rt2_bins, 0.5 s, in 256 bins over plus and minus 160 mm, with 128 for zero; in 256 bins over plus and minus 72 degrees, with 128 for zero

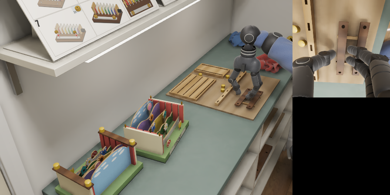R 376 -886 864, 0 0 -100, -70 72 0, 26, tips 0 -25 177, 15 23 178, -15 24 178. Base. Camera 970 212 1595, -12 -84 -52, -98 19 -7

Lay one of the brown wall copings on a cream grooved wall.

0 128 128 118 127 128 127 214 128 130 128 128 126 128 128 126 128 128 128 128
